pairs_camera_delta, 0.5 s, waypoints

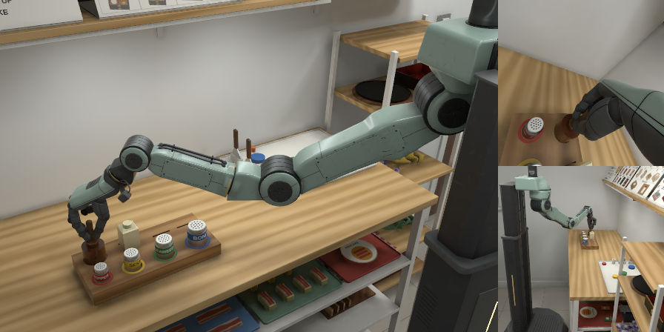R -401 168 1275, -7 85 52, -100 -7 -3, 3, tips 20 45 148, 31 64 149, 8 69 149, -14 52 68. Base. Camera 928, 2 -86 -51

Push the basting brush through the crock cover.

position x=+0 y=+0 z=+0 rotation rx=+0.0 ry=+0.0 rz=+0.1 grip=-1 thumb thumb_x=+0 thumb_y=-1 thumb_z=+0 index index_x=+0 index_y=+0 index_z=-1 middle middle_x=+0 middle_y=+1 middle_z=+0 ring ring_x=+0 ring_y=+0 ring_z=+0 | base forward=+0 left=+0 turn_left=+0.0
